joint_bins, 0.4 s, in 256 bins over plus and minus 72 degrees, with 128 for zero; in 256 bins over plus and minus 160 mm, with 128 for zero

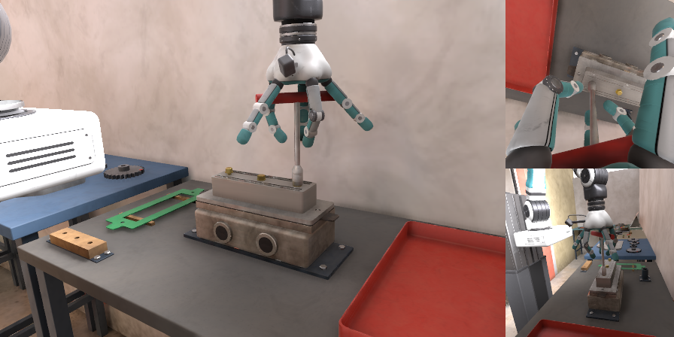R joints 30 17 118 0 45 -84, 456 -230 228, 0 0 -100, 59 81 0, 45, tips 0 -30 146, 112 -37 129, 19 25 147, -18 24 147, -111 -36 131. Torso joints 761. Camera -114 -528 350, 79 55 -27, 56 -83 -4

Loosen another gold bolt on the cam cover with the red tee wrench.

126 118 121 128 146 143 72 128 128 128 128 128 128 128 128 128 128 128 128 128 128 128 128
